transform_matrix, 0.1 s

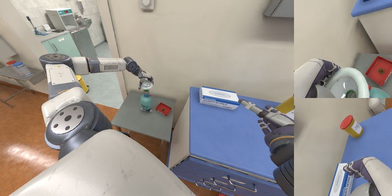R 498 -47 1275, 64 75 -19, 68 -66 -33, 96, tips 15 -12 123, 21 106 124, 4 106 125, -13 107 122, -28 104 102. L 497 479 1039, -1 0 -100, -97 23 1, 93, tips 15 10 123, 21 -103 124, 4 -94 125, -12 -93 121, -27 -94 107. Base. Head 46 48. Camera 104 57 1530, 47 49 -74, 72 -69 0
right matrix: 0.369 0.677 0.638 0.498 -0.083 -0.659 0.747 -0.047 0.926 -0.328 -0.187 1.275; gripper: 0.096; thumb: 0.015 -0.012 0.123; index: 0.021 0.106 0.124; middle: 0.004 0.106 0.125; ring: -0.013 0.107 0.122; little: -0.028 0.104 0.102
left matrix: -0.232 -0.973 -0.012 0.497 -0.973 0.232 0.004 0.479 -0.001 0.012 -1.000 1.039; gripper: 0.093; thumb: 0.015 0.010 0.123; index: 0.021 -0.103 0.124; middle: 0.004 -0.094 0.125; ring: -0.012 -0.093 0.121; little: -0.027 -0.094 0.107
base: 0.000 0.000 0.000
head: 0.810 0.832

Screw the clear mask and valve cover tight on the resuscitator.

right matrix: 0.369 0.676 0.637 0.499 -0.083 -0.659 0.747 -0.047 0.926 -0.328 -0.188 1.275
left matrix: -0.511 -0.859 -0.004 0.499 -0.859 0.511 0.001 0.480 0.002 0.004 -1.000 1.038; gripper: 0.078; thumb: 0.015 -0.019 0.127; index: 0.021 -0.085 0.128; middle: 0.004 -0.090 0.125; little: -0.027 -0.094 0.108
head: 0.807 0.830
